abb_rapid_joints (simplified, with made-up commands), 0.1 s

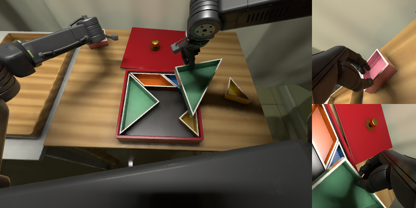R joints 119 45 -123 122 79 -71 63, 450 -184 1006, -28 -26 -92, 94 13 -33, 1, tips 13 32 104, 20 46 105, 5 45 105, -9 36 47, -18 35 43. L joints 80 25 -96 71 25 -61 73, 721 167 949, 30 25 -92, -94 -8 -33, 16, tips 13 -25 104, 20 -53 106, 6 -54 105, -8 -34 56, -18 -33 50. Torso joints 739. Base. Head -9 62. Camera 118 -11 1390, 46 -7 -88, -16 -99 0
T_ROB_R: MoveAbsJ [119.2,44.8,-123.4,122.0,79.1,-71.1,62.6], v10, fine, tool0;
T_ROB_R: g_MoveTo 1.5;
T_ROB_R: Set_thumb [13.0,31.8,103.9];
T_ROB_R: Set_index [19.7,46.4,104.6];
T_ROB_R: Set_middle [4.6,45.4,104.6];
T_ROB_R: Set_ring [-8.9,36.3,46.9];
T_ROB_R: Set_little [-18.4,35.1,43.0];
T_ROB_L: MoveAbsJ [80.5,25.4,-96.0,71.2,25.1,-61.4,72.6], v10, fine, tool0;
T_ROB_L: g_MoveTo 16.0;
T_ROB_L: Set_thumb [12.6,-25.0,104.5];
T_ROB_L: Set_index [20.5,-53.4,105.7];
T_ROB_L: Set_middle [5.7,-53.8,105.2];
T_ROB_L: Set_ring [-8.3,-33.7,55.5];
T_ROB_L: Set_little [-17.7,-33.1,49.7];
Set_torso [739.4];
Set_base [0.0,0.0,0.0];
Set_head [-9.0,61.9];

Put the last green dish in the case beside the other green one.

T_ROB_R: MoveAbsJ [122.3,38.7,-125.4,125.1,84.2,-74.7,82.9], v300, fine, tool0;
T_ROB_R: g_MoveTo 0.0;
T_ROB_R: Set_thumb [11.1,47.1,97.8];
T_ROB_R: Set_index [19.0,42.0,103.1];
T_ROB_R: Set_middle [4.9,38.7,100.8];
T_ROB_R: Set_ring [-9.1,36.6,46.8];
T_ROB_R: Set_little [-17.8,34.4,43.6];
T_ROB_L: MoveAbsJ [80.5,25.4,-96.0,71.3,25.2,-61.4,72.6], v10, fine, tool0;
T_ROB_L: g_MoveTo 15.8;
T_ROB_L: Set_thumb [12.6,-24.3,104.5];
T_ROB_L: Set_middle [5.7,-54.0,105.2];
T_ROB_L: Set_little [-17.9,-33.1,49.6];
Set_base [0.0,-0.1,0.0];
Set_head [-9.1,61.9];
